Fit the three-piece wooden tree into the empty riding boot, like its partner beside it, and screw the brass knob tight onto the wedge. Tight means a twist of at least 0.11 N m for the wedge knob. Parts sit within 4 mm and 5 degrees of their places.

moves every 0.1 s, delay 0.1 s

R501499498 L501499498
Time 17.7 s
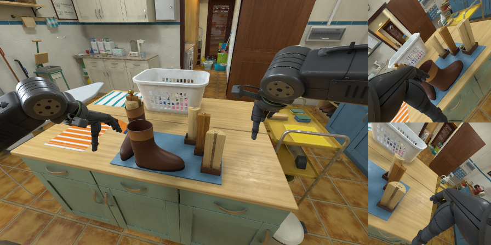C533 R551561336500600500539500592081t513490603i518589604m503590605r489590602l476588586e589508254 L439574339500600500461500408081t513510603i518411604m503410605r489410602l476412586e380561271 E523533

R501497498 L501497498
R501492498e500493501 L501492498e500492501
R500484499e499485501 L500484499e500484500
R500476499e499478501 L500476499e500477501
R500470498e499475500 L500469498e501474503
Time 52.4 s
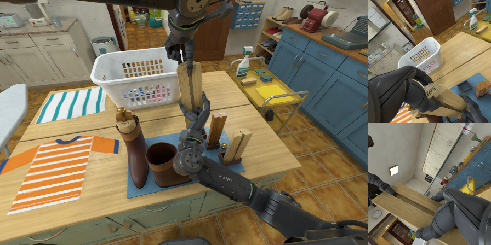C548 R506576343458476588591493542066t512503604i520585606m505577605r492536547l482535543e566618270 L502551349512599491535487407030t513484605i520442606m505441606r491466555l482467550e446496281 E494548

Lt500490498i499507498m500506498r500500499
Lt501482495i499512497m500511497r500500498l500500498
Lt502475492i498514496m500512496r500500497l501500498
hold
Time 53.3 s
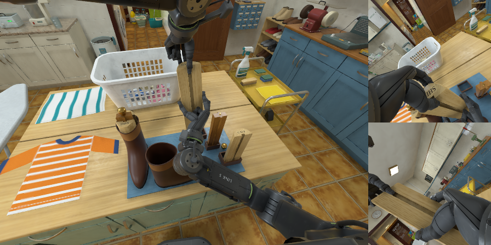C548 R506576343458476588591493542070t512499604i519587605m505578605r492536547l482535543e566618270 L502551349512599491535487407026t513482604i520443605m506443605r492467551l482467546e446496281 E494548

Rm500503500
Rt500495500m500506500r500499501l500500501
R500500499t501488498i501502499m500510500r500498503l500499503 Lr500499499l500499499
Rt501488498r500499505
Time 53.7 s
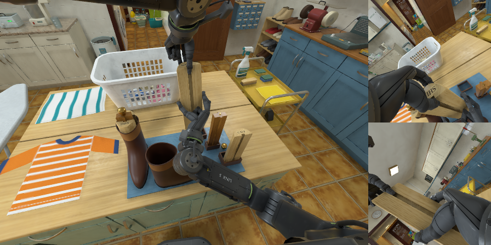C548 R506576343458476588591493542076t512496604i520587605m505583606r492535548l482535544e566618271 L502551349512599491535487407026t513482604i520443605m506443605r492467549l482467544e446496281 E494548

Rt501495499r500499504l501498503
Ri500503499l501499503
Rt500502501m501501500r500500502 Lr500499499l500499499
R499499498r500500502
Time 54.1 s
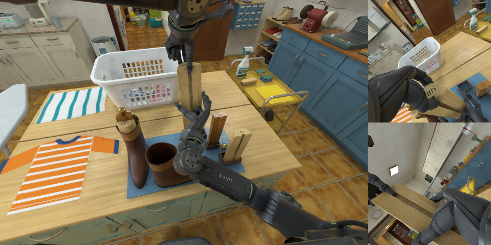C548 R506576343458476588591493542081t513489603i520588605m505589606r492534552l482533548e566618270 L502551349512599491535487407026t513482604i520443605m506443605r492466548l482465544e446496281 E494548

Rl500500502
Rr500500502
Lr500499499
R500499497
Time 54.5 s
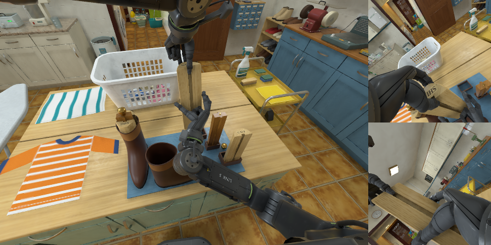C548 R506576343458476588591493542081t513489603i520589605m506590606r492534555l482533550e566618270 L502551349512599491535487407026t513482604i520443605m506443605r492465547l481465543e446496281 E494548

R502498491e499504491
R506497484e499509481
R509497477499500499500e500512472
R513496474499499498500e504512469
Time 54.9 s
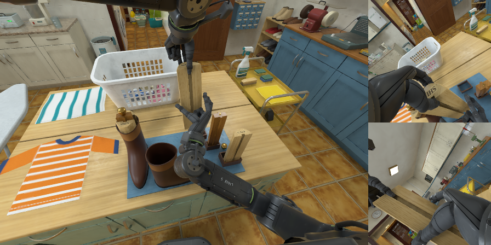C548 R508576339458477588591493542081t513489603i520589605m506590606r492534555l482533550e566620265 L502551349512599491535487407026t513482604i520443605m506443605r492464547l481465543e446496281 E494548

R517496482497497494500e512507472
R521496494495495490500e521502479
R525496505493492485500e529496486
R528496509492491483500e536491492
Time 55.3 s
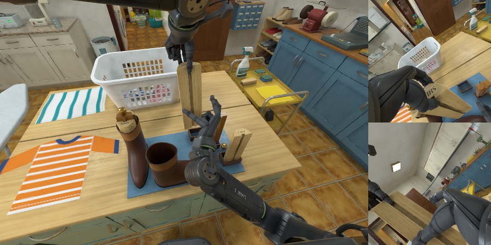C548 R514575336451487586587486547081t513489603i520589605m506590606r492534555l482533550e572621257 L502551349512599491535487407026t513482604i520443605m506443605r492464547l481465543e446496282 E494548

R529495510491491482500
R529495509491491482500
R528495509491491482500 L499498496500502499500
R528495509491490482500 L497499494501506500500
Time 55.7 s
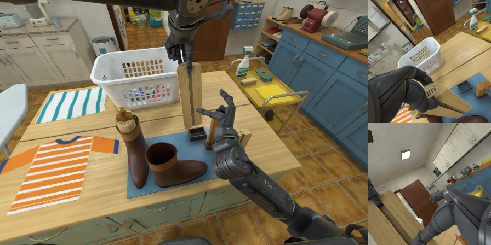C548 R524574339441508580576474559081t513489603i520589604m506590606r492534555l482533550e589614258 L502551349512599491534487407026t513482604i520443605m506443605r492464547l481465543e446496281 E494548

R527495509490490481500 L495499491501511500500
R526496508490490481500e554447509 L493499489502516500500
R523498507490491481500e548445506 L492499486502519500500
R520500505491491482500t500503501i500497501m500497500e542445502 L492499485502522500500
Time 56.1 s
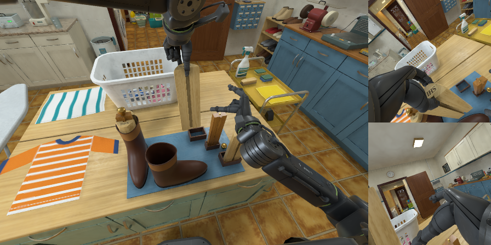C548 R533574342436531570561466571081t513489603i520589604m506590606r492534555l482533550e607597260 L500552346510599491518490402026t513482604i520443605m506443605r492464547l481465543e439495280 E494548

R517503503490491481500t500508502i500492501m500491500 L492499484502522500500t503476492
R515506501490491481500t500512501i500488501m500488500 L492500484502523500500
R514507500490491481500t500512501m500489500 L492500484501522500500
R512508499491490482500t500503499m500496499 L492500485501523500500
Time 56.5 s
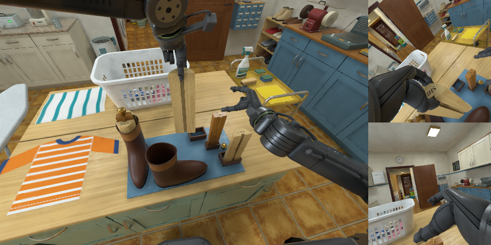C548 R539577343438553558545463582064t513501605i520576607m506578606r492534555l482533550e618580260 L498552341507599492491492401026t513482604i520443605m506443605r492464547l481465543e429496279 E494548

R512508499490490482500t500502500i500501499m500496500 L491500485501522500500e474509498
R512508499490490482500t500499500i500503500m500499500 L491500485502522500500e475509498
R512508499490491481500t500508500i500498500m500495500l500500499 L492500484502522500500e475510498
R512508499491491481500t500501500i500499500m500499500l501500500 L492499484502523500500e475513500
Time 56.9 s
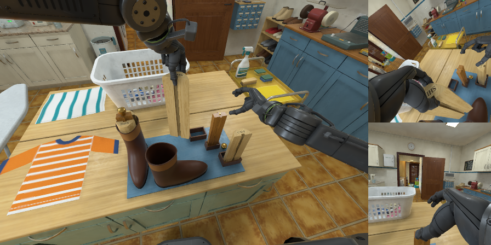C548 R544581343446572543527466590060t513503605i520577606m506575605r492534555l482533550e623568259 L495553337505600493465495407026t513482604i520443605m506443605r492464547l481465543e420499278 E494548

R511508499491490481500t500501500i500498500l500500501 L492500484501523500500e476515500
R511508499490490482500l500500501 L492500485502523500500
R510509499490490482500 L492500485502522500500
R510509499490490482500 L492500485502522500500
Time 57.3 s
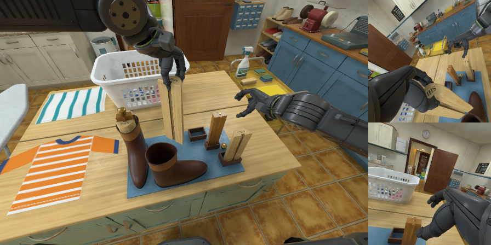C548 R548585343459587529509473596058t513504605i520575606m506574605r492534555l482533550e623564260 L493553332502600494440497420026t513482604i520443605m506443605r492464547l481465543e412504278 E494548

R510509499491490481500 L492501484501522500500
R510509499491490481500 L492501484501523500500
R510509499491491481500 L492503484501523500500
R510510499490491482500 L492504484502523500500e486518502
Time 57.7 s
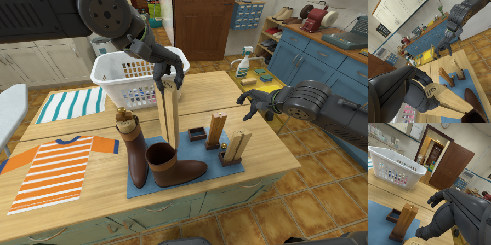C548 R553589343477596514492484598058t513504605i520575606m506574605r492534555l482533550e621565264 L490554327501600496421498439026t513482604i520443605m506443605r492464547l481465543e405511279 E494548

R510515499490490481500 L492506484502522500500e487517501
R509522499491490482500 L492507484502522500500e489517502
R507535499493493486500 L492507485501521500500e490518503
R504544499496496492500 L493506486501520500500e492516503
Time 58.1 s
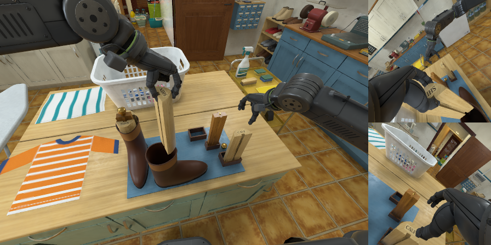C548 R557596342497600502479498598058t513504605i520575606m506574605r492534555l482533550e619567269 L488557322500600499407499462026t513482604i520443605m506443605r492464547l481465543e401517279 E494548

R501543498 L495504489501516500500
R501533497 L496503491501512500500
R500518498 L498501494
R500508498
